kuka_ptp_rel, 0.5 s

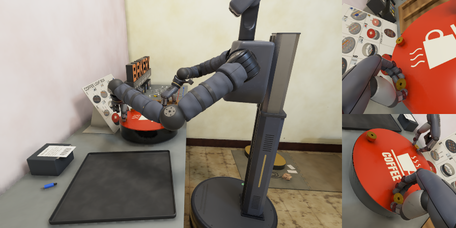R joints 62 36 -79 124 44 -67 40, 425 -8 101, 1 1 -100, 67 74 1, 18, tips 16 31 124, 24 62 125, 7 66 125, -10 42 56, -22 42 51. L joints 51 34 -40 78 76 -75 -39, 615 183 100, 0 -2 -100, -45 89 -2, 20, tips 16 -29 124, 23 -64 125, 6 -64 124, -10 -42 57, -22 -42 51. Torso joints 651. Base. Camera 135 1036 504, 24 -90 -37, -97 -26 0

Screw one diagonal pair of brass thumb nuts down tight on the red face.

R: PTP_REL {A1 -3.85, A2 -8.13, A3 0.85, A4 2.04, A5 -14.74, A6 -23.19, A7 28.31}
R: GRIP(18.8)
R: SET_thumb({thumb_x 0.0, thumb_y -16.3, thumb_z 5.0})
R: SET_index({index_x 1.5, index_y 8.1, index_z 2.1})
R: SET_middle({middle_x 0.6, middle_y 9.9, middle_z 3.0})
L: PTP_REL {A1 8.04, A2 -6.56, A3 -2.63, A4 -17.69, A5 9.06, A6 -14.44, A7 -31.33}
L: GRIP(21.3)
L: SET_thumb({thumb_x 0.7, thumb_y 14.5, thumb_z 4.0})
L: SET_index({index_x 1.1, index_y -7.4, index_z 1.3})
L: SET_middle({middle_x 0.1, middle_y -5.8, middle_z 1.6})
